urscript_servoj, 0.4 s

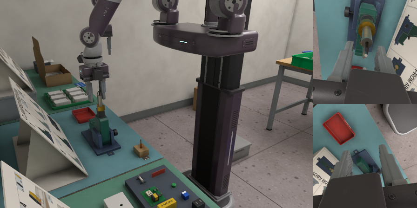R joints 18 23 15 126 -1 16 96, 345 -281 316, 0 0 -100, -92 39 0, 46. L joints -27 57 16 75 0 33 117, 482 -25 206, 0 0 -100, 100 0 0, 38. Torso joints 866. Base. Camera 757 818 553, -50 -77 -40, -84 54 0
servoj([0.3082, 0.4035, 0.2538, 2.1969, -0.0135, 0.2858, 1.6709]) # right
rq_move(131) # right
servoj([-0.4714, 0.9957, 0.2728, 1.3026, -0.0064, 0.5678, 2.0460]) # left
rq_move(153) # left
set_torso([0.866])
set_base([0.000, 0.000, 0.0000])

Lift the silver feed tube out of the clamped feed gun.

servoj([0.3072, 0.4040, 0.2535, 2.1960, -0.0136, 0.2867, 1.6718]) # right
servoj([-0.4689, 1.0218, 0.2774, 1.2870, 0.0011, 0.5525, 2.0372]) # left
set_base([0.000, 0.000, 0.0001])
